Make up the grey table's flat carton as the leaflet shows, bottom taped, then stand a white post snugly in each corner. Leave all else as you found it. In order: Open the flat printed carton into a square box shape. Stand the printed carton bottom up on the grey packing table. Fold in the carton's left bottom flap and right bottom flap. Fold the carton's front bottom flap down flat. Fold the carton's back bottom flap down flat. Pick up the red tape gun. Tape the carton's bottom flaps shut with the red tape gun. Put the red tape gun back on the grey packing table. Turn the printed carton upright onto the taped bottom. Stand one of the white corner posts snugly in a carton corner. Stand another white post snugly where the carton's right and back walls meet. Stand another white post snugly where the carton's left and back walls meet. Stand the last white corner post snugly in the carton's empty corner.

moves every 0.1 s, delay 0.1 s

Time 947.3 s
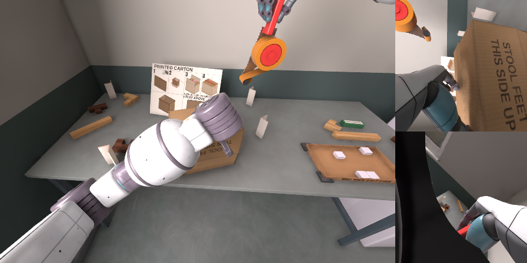C543 R559515406490599510401491487016t522540653i529576654m506576654e622518319 L492590368434565539450501413068t520501653i521381654m509446593e421610299 E493543

R516517483499489506500 Li504504501
R525529483497494509500
R526542486497498508500
R521549488497500507500e530531476 Li504505502
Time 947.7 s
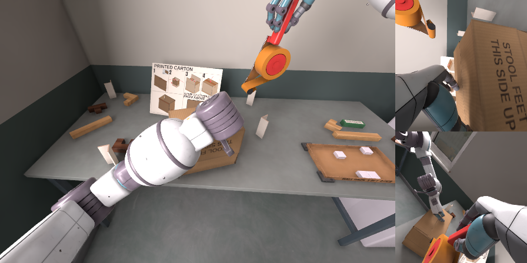C543 R566522397479598508405482473016t522540653i529576654m506576654e629523314 L492589367434565539450501413068t520501653i521381654m509446593e421610299 E493543

R514553490497500505500e526528476
R509551491498500503500e521525479
R505535495e512516488
R502513500e505505494
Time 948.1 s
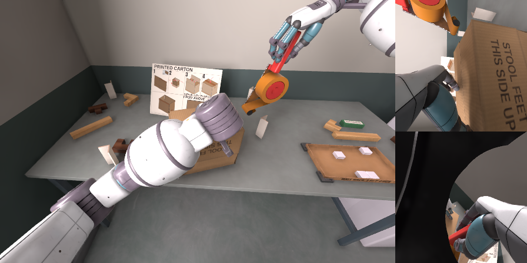C543 R571544392474596506406476474016t522540653i529576654m506576654e640537305 L492590368434565539450501414068t520501653i521381655m509446593e421610299 E493543

hold
hold
Li505505501
hold
R501500503t502535485i500476490
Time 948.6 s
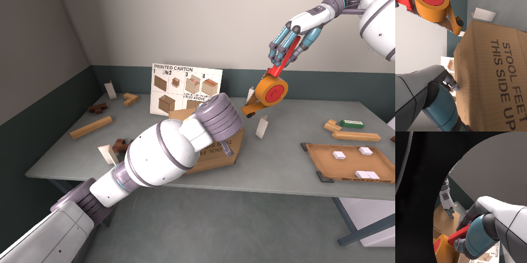C543 R571545392474596506406476474016t522540653i529576655m506576654e642538304 L492590368434565539450501414068t520502653i521382654m509446593e421610299 E493543

hold
hold
hold
R492510500
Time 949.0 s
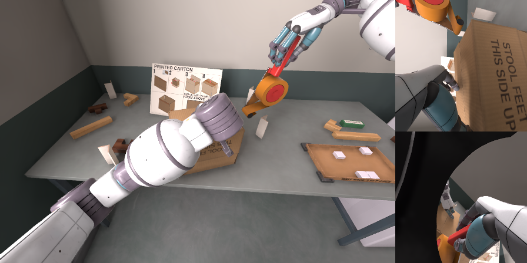C543 R571544392474596505406476474016t522540653i530576654m506576654e641538304 L492590368434565539450501413068t520502653i521381654m509446593e421610299 E493543

R484519498 L499512502501500497500
R480524496499499500500 L499511502
R481520496499499501500
R482515496499499502500 L499511503501500498500i504506502
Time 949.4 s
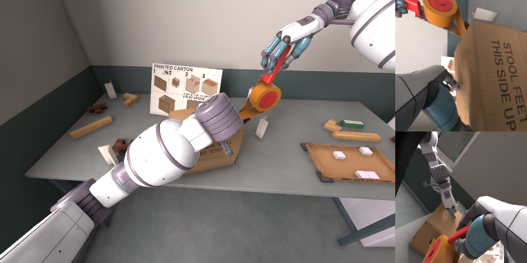C543 R565551390474596505407476474016t522540653i530576654m506577654e642541303 L492590367435565539450502413068t520502653i522382654m509446593e421610299 E493543

R484511497499500503500
R487507498499500503500e501504498 Li503506502
R489505499499500505500e501503499
R493502500498500508500e502505498 Li503505501
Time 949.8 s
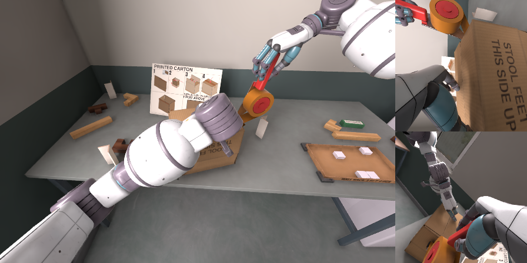C543 R558556388471596504407473474016t521541652i530576655m506578655e642544303 L492590368435565539450502413067t520502653i522382655m509446593e421610299 E493543

R497502501497500510500m501484493
R500501502497500511500t505532487 L500511502
R500501503497500511500 Li502505501
R499501502498500509500
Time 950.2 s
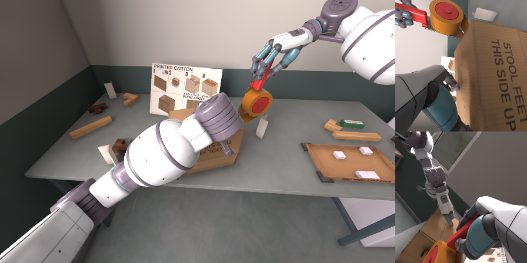C543 R557556388460592501411461475016t519542652i530577655m506579656e643546301 L492589367435565539450502413067t520502653i522382655m509446593e421610299 E493543

hold
hold
R497501501499499503500t507534487 Li503504500
Lt522488501
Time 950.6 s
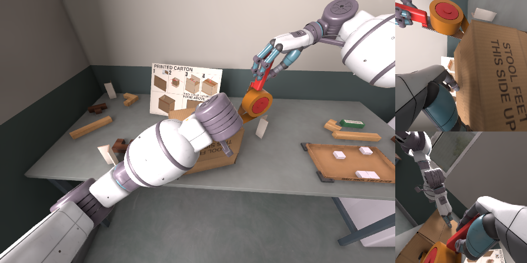C543 R557556388457590501412459475016t519541652i530576655m506579656e643548301 L492589367435565539450502414067t520502653i521382655m509446593e421610299 E493543

R498501502
R498500501
R498500498499503504500
R496498496499507503500
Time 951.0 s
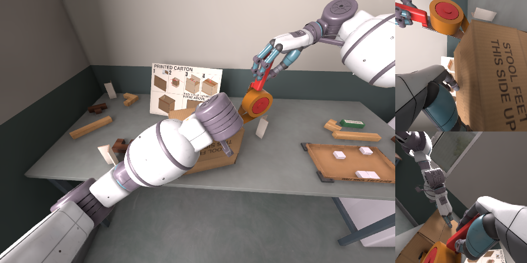C543 R557556388457590501412459475016t520541652i530576655m506578656e643547301 L492589367434565539450501413068t520502653i522382654m509446593e421610299 E493543

R489491494500506499500 Li503505502
R481482494502502495500
R475478495503500493500e493483510
R472478496502500491500t508534487m501483492
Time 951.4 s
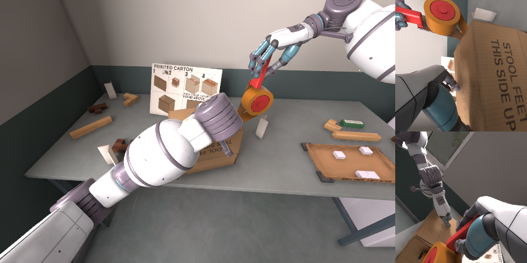C543 R552551385465593506408466480016t520541652i530576655m506578656e645545299 L492589368435565539450502414067t520502653i522382655m509446593e420610299 E493543

R470480494503500490500
R466484493503499488500 Li502504501
R465485493504500487500
R464485493504500487500e480478519
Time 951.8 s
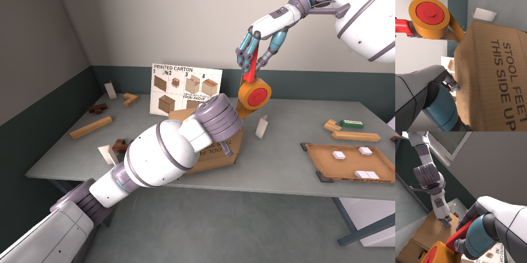C543 R541545383484598510403487479016t521540652i530576655m507578656e639537306 L492590368434565539450502414067t520502653i522383655m509446593e420610299 E493543

R466487493504500489500e481479517
R469490494503500491500e481482516 Li503503500
R471494494502499493500e481487515 Li502503500
R471494495501499496500e483491513
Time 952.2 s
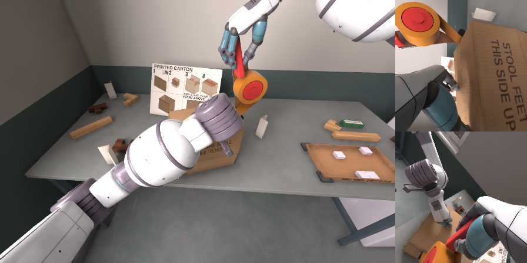C543 R530540380504599516402507479016t521540652i530576655m507578656e631528313 L492590368434565539450501414067t520502653i521382654m509446593e421610299 E493543

R471498495500500498500e485494511
R474501496500500500500e488497509
R482500498 L499510503502500497500i503503501
hold
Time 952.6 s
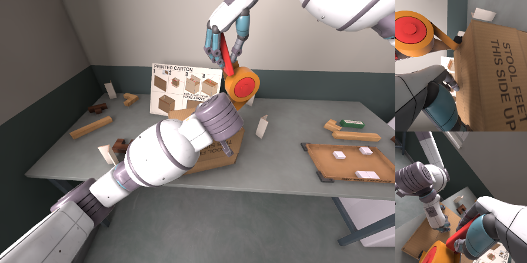C543 R520537377511598518403515479016t521540652i530576655m507577655e623523319 L492589367434565539450501413067t520501653i521382654m509446593e421610299 E493543

hold
Li502503501
R500505503 L499510503503500497500
R496505502 L498507502507500494500i502502501
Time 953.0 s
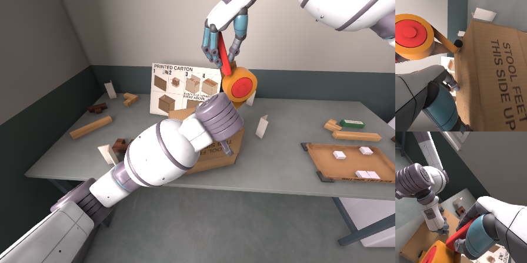C543 R519537377509598518403513479016t521540652i530576655m507577655e623523319 L492589367435565539450502413066t520501653i522383655m509446593e421610299 E493543

R494505501t508534486m500484491 L498505501512500491500
R493505501 L499505498512506491500i499499500
R493505502 L502507496508512493500t523490501i498498499
R494505502 L503508495505517494500e466507477
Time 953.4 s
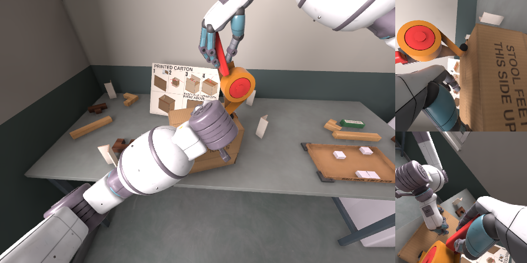C543 R517537376509598518403513479016t522540652i530576655m507577655e622523320 L492587366441564549446513417064t518499653i523384655m509446593e417612296 E493543

R495505503 L504509495504519495500t524492501e463505476
R495505502 L504510495503519495500e462504475
R494505502 L504511494502520495500i500499500e462503476
R493505502 L504511495501520496500t525493500
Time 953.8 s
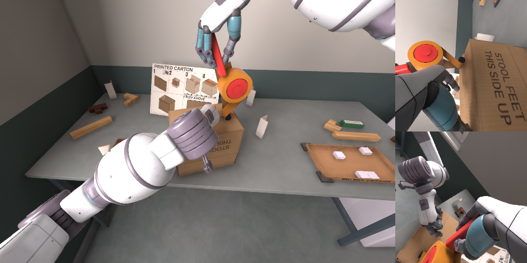C543 R514538376509598518403513479016t522540652i530576655m507577655e621523321 L495588364456564563427515434064t518499654i522382654m509446593e406613291 E493543

R492505502 L503512495501520497500t525494500
R492505502 L502512495500519497500
R491505502 L502512494499519497500
R488505501 L502512496499517497500t525494500
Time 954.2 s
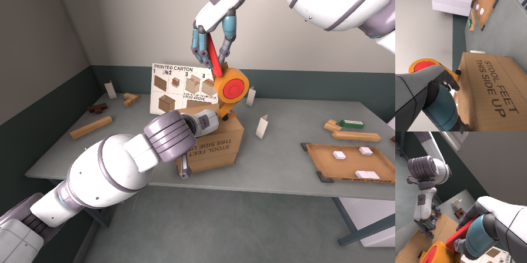C543 R511538375509598518403513479016t522540652i530576655m507577655e619523322 L497588360472563572411512456065t518499653i522381654m509446593e393608287 E493543

R483505499500499501500 L502511498499513496500t525494500
R477506497 L502511500499508495500
R472506496500498501500
R469506495499498501500e482498510 Lt525493501
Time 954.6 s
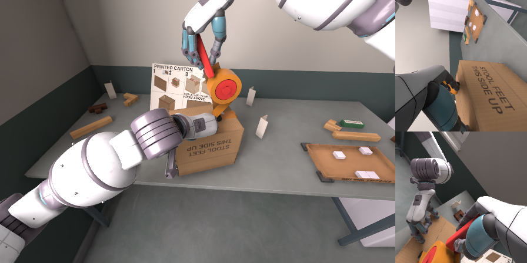C543 R503538373509598518403513478016t522540652i530576655m507577655e615522324 L497588358482563575405509470067t519501653i522382654m509446593e385604284 E493543

R468506494499498501500e481497510
R467506494500499501500e480498510
R468506494500499501500e479499510 L500510504
R468506494500498501500e480499509 Lt526492500
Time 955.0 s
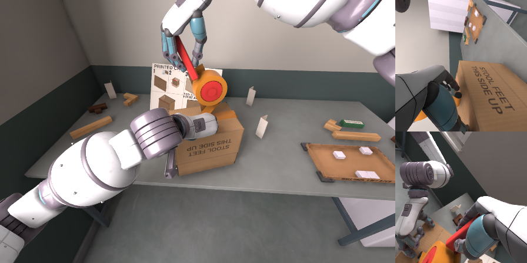C543 R490538369511598519404515475016t522540652i530576655m507577655e606520329 L497588358482563575405509470067t519501653i522382654m509446593e384604284 E493543

R468506494500499501500t508533487m500483491e479499509
R467506495500499500500e477498509 Lt525493500
R467507495500500500500e475497509
R467507495500500499500e475496508
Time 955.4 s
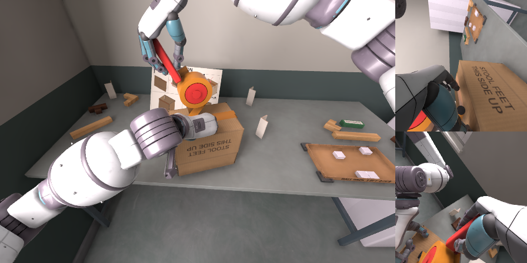C543 R477539366513597519405518474016t522540652i530576655m506577655e595517333 L497588358482563575405509470067t519501653i522382654m509446593e384604284 E493543

R468507494501500499500 Lt525494500
R467507494501500500500
R467507494500500500500
R469507495501500497500 L501511504500500494500
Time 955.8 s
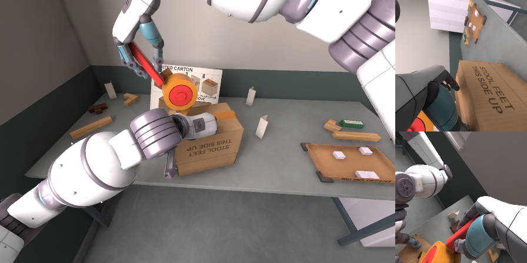C543 R464540362517596521406522474016t522540652i530576655m506577655e584514336 L497588358482563575405509470067t519501653i522382654m509446593e384604284 E493543

R470508496502500494500e468489504 L500510504500499493500
R472508496503500490500e462481503 L500509505500498492500
R474507496504500486500 L500509505500497491500t526493501
R476508496505500484500 L500509505501496491500
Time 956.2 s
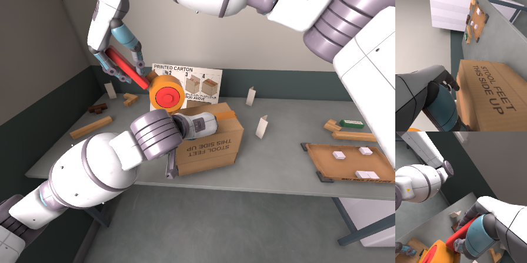C543 R453541359530592524410536475016t523540652i530576655m506577654e568508338 L497588358482563575406512468067t519501653i522382654m509446593e385605284 E493543

R477507496505500484500 L499509506501495491500
R478508496505500485500 L499510508501491492500
R478510497505500486500 L500510510500486493500
R479511497504500487500t503538485m500492496e456487492 L500511513500483494500
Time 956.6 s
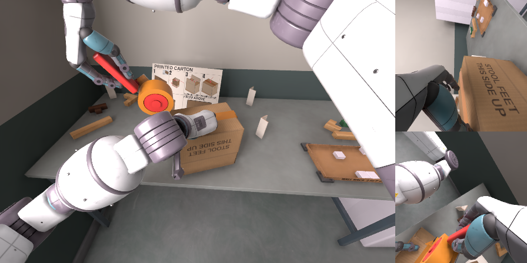C543 R445544357550581529421557478015t527537654i530574653m506570651e549501337 L496587360476563574411516458065t519499654i522382654m509446593e388608283 E493543

R480510497504500488500e456488491 L500511514500481495500t526497499
R482510497504500489500 L498511513500480495500
R485511498503500490500t501539484i499479492m500493497 L498511512501480495500t526498499
R489510499502500491500 L497511512501480496500
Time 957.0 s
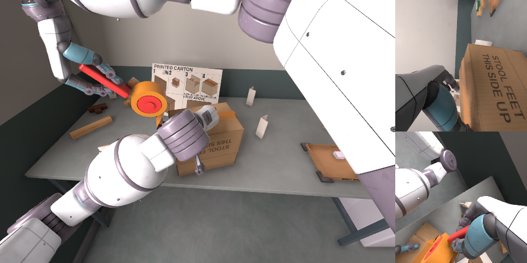C543 R438548355563570533431570481015t527537654i530574653m506570651e532498333 L495587364458563565425516436065t519499653i522382654m509446593e402612288 E493543

R491510499502500492500 L496512511501481496500e524508504
R492510499503500493500 L496512511500481497500
R491510499503500493500 L495513512498482498500t526499500
R492511500502500493500 L496515511495485501500
